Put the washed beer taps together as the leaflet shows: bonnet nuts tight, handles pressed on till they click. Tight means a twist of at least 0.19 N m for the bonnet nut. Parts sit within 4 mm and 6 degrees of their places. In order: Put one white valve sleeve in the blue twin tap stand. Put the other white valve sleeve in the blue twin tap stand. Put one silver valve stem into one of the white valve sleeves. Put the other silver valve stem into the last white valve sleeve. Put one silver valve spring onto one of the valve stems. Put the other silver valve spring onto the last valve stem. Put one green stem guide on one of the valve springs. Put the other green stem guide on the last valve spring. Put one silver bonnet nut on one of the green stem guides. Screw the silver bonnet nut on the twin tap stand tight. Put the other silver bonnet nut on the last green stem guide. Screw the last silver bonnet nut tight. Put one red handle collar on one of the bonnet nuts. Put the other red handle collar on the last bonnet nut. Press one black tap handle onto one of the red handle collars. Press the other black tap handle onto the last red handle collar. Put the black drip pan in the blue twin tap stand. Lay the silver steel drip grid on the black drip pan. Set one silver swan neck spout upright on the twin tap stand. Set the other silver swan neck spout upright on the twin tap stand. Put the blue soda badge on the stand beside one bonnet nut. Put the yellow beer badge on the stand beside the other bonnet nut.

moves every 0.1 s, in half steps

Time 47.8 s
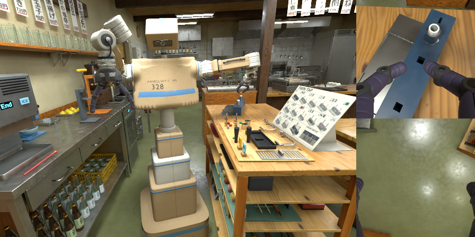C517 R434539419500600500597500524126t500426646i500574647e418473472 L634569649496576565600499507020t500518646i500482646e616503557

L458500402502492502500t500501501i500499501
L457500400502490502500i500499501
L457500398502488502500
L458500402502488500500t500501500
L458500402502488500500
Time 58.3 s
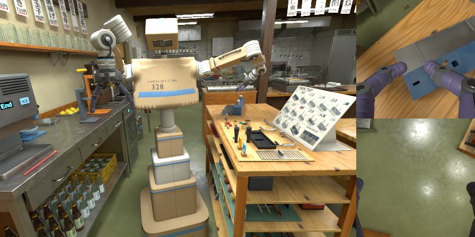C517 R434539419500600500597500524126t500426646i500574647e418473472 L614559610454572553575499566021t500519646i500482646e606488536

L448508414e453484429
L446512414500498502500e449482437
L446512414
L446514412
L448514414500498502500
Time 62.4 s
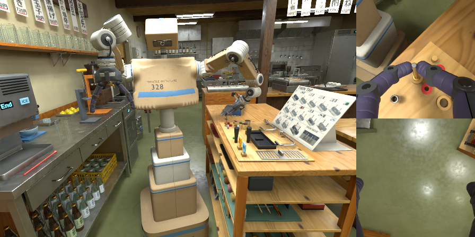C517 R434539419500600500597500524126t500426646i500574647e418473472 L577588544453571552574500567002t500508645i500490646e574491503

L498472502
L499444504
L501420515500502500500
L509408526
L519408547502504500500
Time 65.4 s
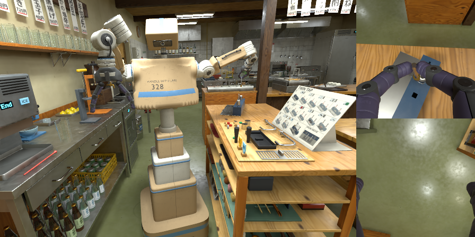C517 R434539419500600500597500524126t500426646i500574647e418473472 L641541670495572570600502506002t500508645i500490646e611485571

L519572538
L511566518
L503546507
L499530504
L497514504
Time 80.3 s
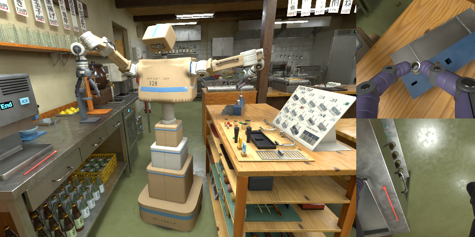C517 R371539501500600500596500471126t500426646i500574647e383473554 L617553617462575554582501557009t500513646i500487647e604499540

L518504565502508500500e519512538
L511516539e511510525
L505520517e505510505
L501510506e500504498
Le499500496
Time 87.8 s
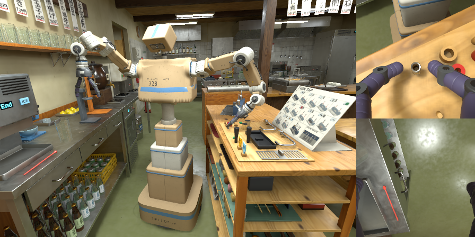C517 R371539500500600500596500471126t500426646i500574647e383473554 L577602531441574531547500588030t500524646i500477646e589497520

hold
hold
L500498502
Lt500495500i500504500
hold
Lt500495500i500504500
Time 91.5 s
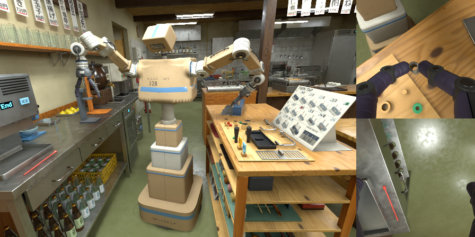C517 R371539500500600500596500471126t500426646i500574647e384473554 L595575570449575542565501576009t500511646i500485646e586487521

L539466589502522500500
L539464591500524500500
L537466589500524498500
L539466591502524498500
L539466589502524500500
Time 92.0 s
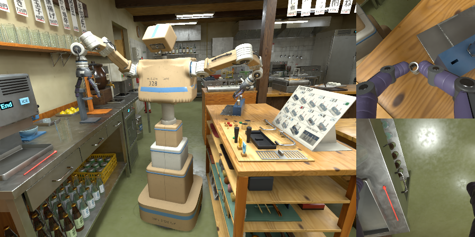C517 R371539501500600500596500471126t500426646i500574647e384473554 L606566595460575552579500561009t500511646i500485646e591493523

L539466589500526500500
L537466589500526498500
L538466587502524498500
L538466587502524498500
L539468589500524498500
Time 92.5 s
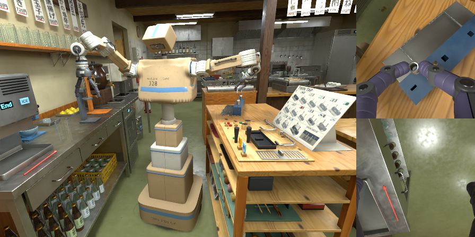C517 R371539501500600500596500471126t500426646i500574647e384473554 L617557619473575561591500541009t500511646i500485646e600499533

L539468589500524498500
L539466589500522498500
L539466589500522498500
L539468589500522498500t500496499i500508497
L530474573500516500500e524548595
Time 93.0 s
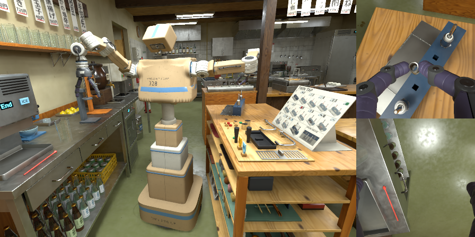C517 R371539501500600500596500471126t500426646i500574647e384473554 L628548643486574566598500521009t500511646i500485646e611510555

Re498496500 L521482557498510500500e512514572
Re502498500 L519482549498508498500e504488550
L522480551498510498500e502484549
L531482569500512498500e498478571
L536488587500512498500e493472586
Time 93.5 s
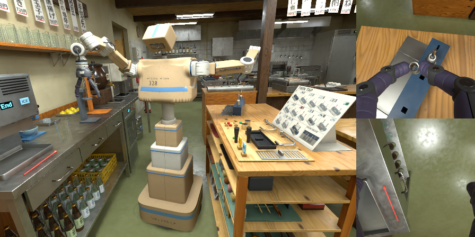C517 R371539500500600500596500471126t500426646i500574647e383473554 L635544659492574566599501511009t500512646i500486646e612509575

L537510589498512498500e487472583
L535532580498512498500e485482576
L526548554e492506541
L513552527
L504542511
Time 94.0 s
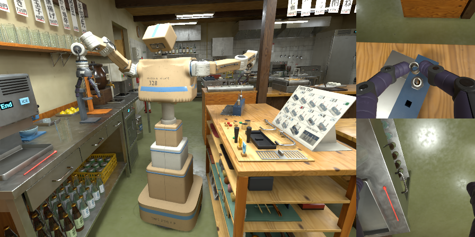C517 R371539501500600500596500471126t500426646i500574647e383473554 L643553676497575566600500504009t500512646i500486646e609506591

L499530504
L498516502
hold
hold
hold
L500498502
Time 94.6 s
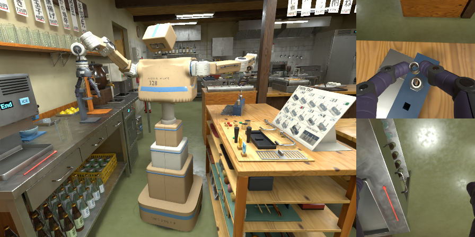C517 R371539501500600500596500471126t500426646i500574647e383473554 L643557676497575566600500504009t500512646i500486646e609509590

hold
L499502496
L499510484
L500516482
L500518492
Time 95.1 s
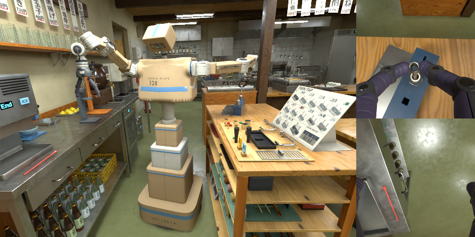C517 R371539501500600500596500471126t500426646i500574647e383473554 L644560673497575566600500504009t500512646i500486646e611510586

L498522502
L497526504
L498536502
L500546502
L500550502
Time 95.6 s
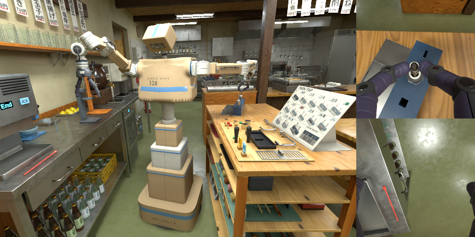C517 R371539501500600500596500471126t500426646i500574647e383473554 L644570673497575566600500504009t500512646i500486646e611514585

L498548502
L497536504
L499524504
L500514502
hold
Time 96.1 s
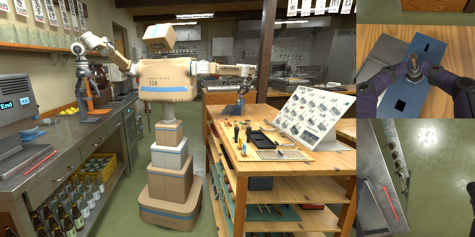C517 R371539501500600500596500471126t500426646i500574647e383473554 L644578673497575566600500504009t500512646i500486646e611519585

hold
Lt500495498i500506498
Lt500498499i500503499
Lt500501500i500499500
Lt500503500i500498500
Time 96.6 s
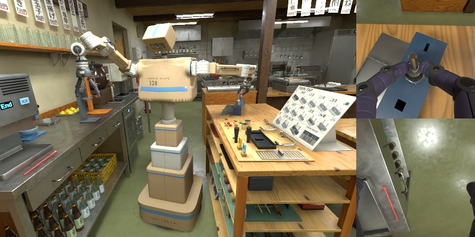C517 R371539501500600500596500471126t500426646i500574647e383473554 L644578673497575566600500504012t500513647i500485646e611519585

Lt500504500i500496500
Lt500510500i500492500
Lt500508500i500494500
Li500497500
hold
hold
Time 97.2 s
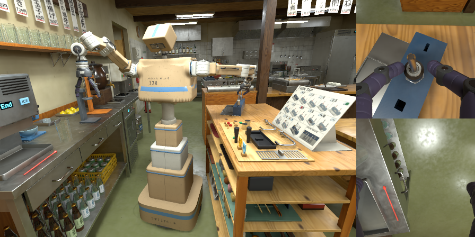C517 R371539501500600500596500471126t500426646i500574647e383473554 L644578673497575566600500504028t500522646i500478646e611519585

L498478502
L498456502
L497434504
L497422504500500500500
L497430504
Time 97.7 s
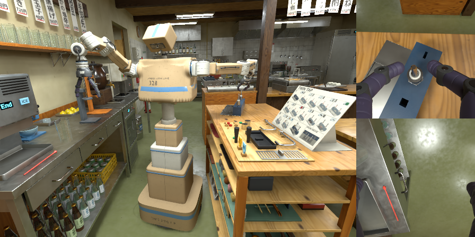C517 R371539501500600500596500471126t500426646i500574647e383473554 L643565673498575567600500504028t500522646i500478646e611513585

L498450502
L499470504
hold
hold
L498498502
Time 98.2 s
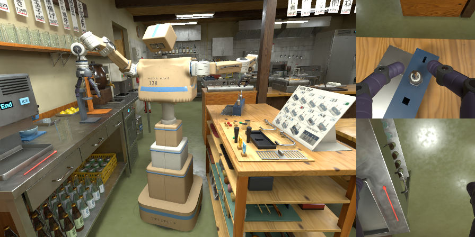C517 R371539501500600500596500471126t500426646i500574647e383473554 L644558673497575566600500504028t500522646i500478646e611510586

hold
hold
Lt500507502i500493502
Lt500523505i500476505
Lt500538503i500459503
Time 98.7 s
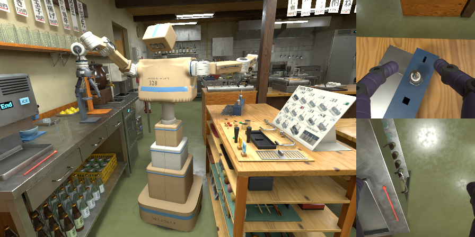C517 R371539501500600500596500471126t500426646i500574647e383473554 L643558673497575566600500504058t500538651i500464651e611510586

Lt500542497i500457498
Li500470495
Lt500515496
hold
hold
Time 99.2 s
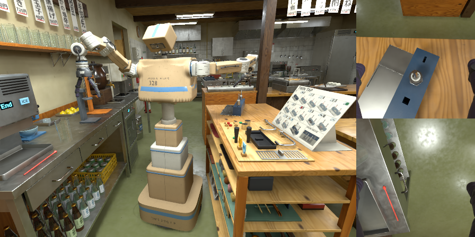C517 R371539501500600500596500471126t500426646i500574647e383473554 L643558673497575566600500504126t500575646i500427647e611510586

L489492482t500495500i500505500
L480488457498500500500t500487500i500512500
L471494431496498499500i500511500
L464504413494496501500t500490499i500510499
L460510404494496501500t500494499i500511499
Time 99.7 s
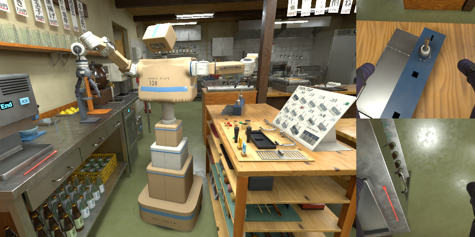C517 R371539501500600500596500471126t500426646i500574647e383473554 L637558655498577564600499505102t500560646i500441647e612511568

L460514404492494500500t500495500i500511500
L460516406489494502500t500495500i500512500
L460518406489494502500t500493500i500513496
L461516409487494502500t500492500i500512492
L462516407487494502500t500492500i500514485
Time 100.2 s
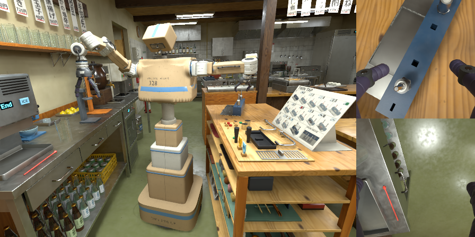C517 R371539501500600500596500471126t500426646i500574647e383473554 L627563629496582557600499509072t500550646i500461641e607510544

L462516407488492500500t500492498i500511488
L460518404486492499500t500492495i500510493
L460518406484492501500t500492491i500503497
L460516406484492501500t500490488i500505499e455478440
L462516407484492499500t500489489e447460440
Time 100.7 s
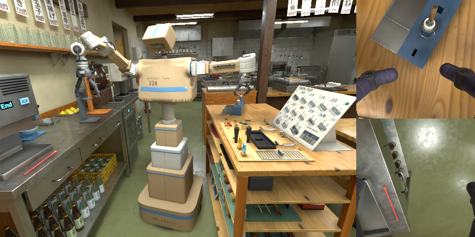C517 R371539501500600500596500471126t500426646i500574647e383473555 L616568601494589545599499515045t500535635i500473631e596507525

L462516407484492499500t500491493
L461514409486492499500t500493497i500501500
L462516407484492499500t500505504i500503499
L462516407484492499500t500504504i500505499e438462463
L461516409484492499500t500497499i500499500e435458467
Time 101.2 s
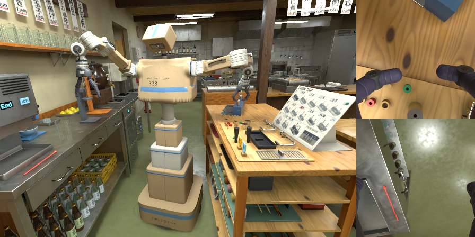C517 R371539500500600500596500471126t500426646i500574647e383473555 L606574574493594532597499523038t500532634i500478630e580498512

L462516407484494497500i500498501e433474468
L461516409484494497500e433482470
L460516406484492497500
L462514407484492497500
L462514407486494497500
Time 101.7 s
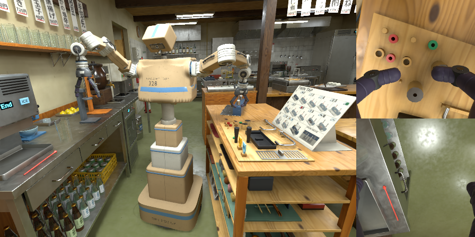C517 R371539500500600500596500471126t500426646i500574647e383473555 L596579547495598519596499529034t500526630i500475631e561493504

L460516404486494497500
L461516409486494497500e433484491
L461516409486494497500e437476498
L462514407486496497500e437486498
L463514409489496496500e439500498
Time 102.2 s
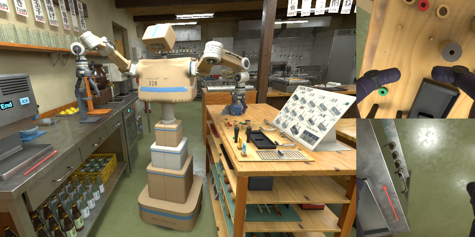C517 R371539500500600500596500471126t500426646i500574647e383473555 L585584520498600508594499534034t500526630i500475631e543490501

L462520407491496496500e441506498
L462524407490496498500e450516496
L464534413490496498500e460526494
L467546422492496498500e467532493
L476552444494498499500
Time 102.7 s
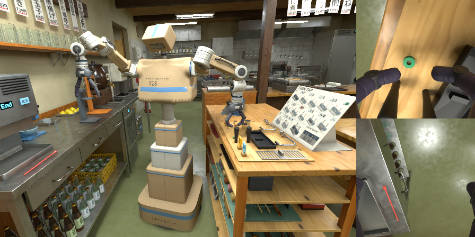C517 R370539500500600500596500471126t500426646i500574647e383473555 L576594496500600502593500537034t500526630i500475631e531495500

L488554467
L496544487
L500528500
L499514504
hold
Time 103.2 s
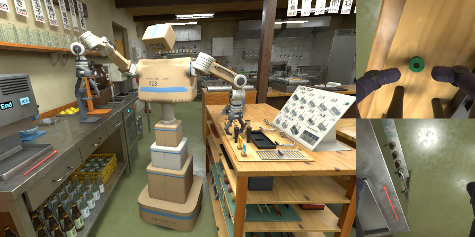C517 R371539500500600500596500471126t500426646i500574647e383472555 L575604493500600501593500538034t500526630i500475631e531503499

hold
hold
L502512500498500500500
L504526499
L502524500
L500518502498500498500
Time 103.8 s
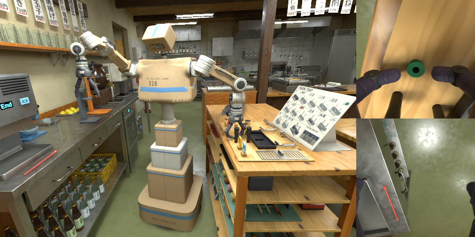C517 R371539500500600500596500471126t500426646i500574647e383473555 L575608492500600500593500537034t500526630i500475631e532507498

hold
hold
hold
Lt500496500i500505500
hold
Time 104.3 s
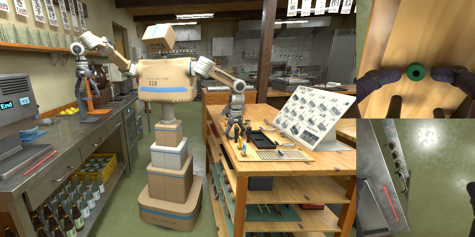C517 R371539500500600500596500471126t500426646i500574647e383473555 L575610492501600500593499537030t500524630i500477631e532508498

L500498502i500505500
Lt500497500i500505500
Lt500497500i500505500
Lt500497500i500505500
Lt500496500i500505500
